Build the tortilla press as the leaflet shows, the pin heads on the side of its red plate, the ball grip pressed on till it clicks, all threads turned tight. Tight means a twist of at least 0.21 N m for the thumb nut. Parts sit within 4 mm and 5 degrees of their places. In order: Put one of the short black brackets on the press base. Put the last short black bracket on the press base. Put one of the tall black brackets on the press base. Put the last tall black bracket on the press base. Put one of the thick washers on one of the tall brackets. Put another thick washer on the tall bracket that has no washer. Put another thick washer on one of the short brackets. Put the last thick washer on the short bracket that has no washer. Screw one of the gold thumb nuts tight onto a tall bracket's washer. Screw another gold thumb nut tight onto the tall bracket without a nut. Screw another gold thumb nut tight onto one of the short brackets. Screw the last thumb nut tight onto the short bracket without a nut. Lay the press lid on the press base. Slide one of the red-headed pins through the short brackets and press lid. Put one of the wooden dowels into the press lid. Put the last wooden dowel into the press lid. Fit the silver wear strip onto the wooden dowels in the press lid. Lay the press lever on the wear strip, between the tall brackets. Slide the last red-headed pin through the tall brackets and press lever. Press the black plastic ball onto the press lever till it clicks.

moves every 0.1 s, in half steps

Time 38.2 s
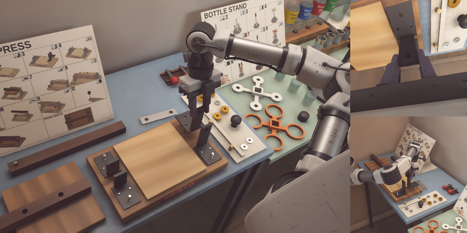C549 R542679413514597481583499556035e619623392

R500506502500502500500
R500510502
R500512500
R500510500
R500512500
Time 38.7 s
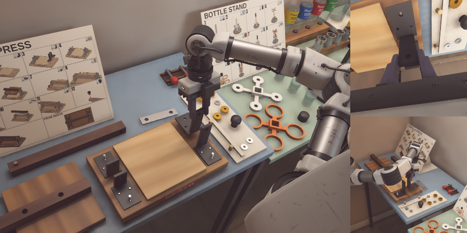C549 R542681413514597480584499555035e619624392

R500516500
R500518500
R500516500
R500512500
R500510500
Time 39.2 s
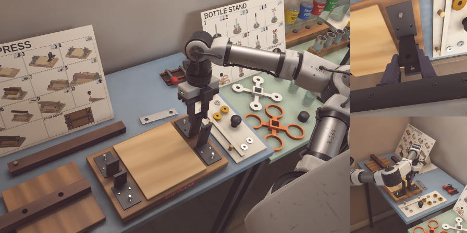C549 R542685413514597481584499555035e619626393

R500510500
R500510500
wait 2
R500502500500500500510
R500502500500500500508
hold
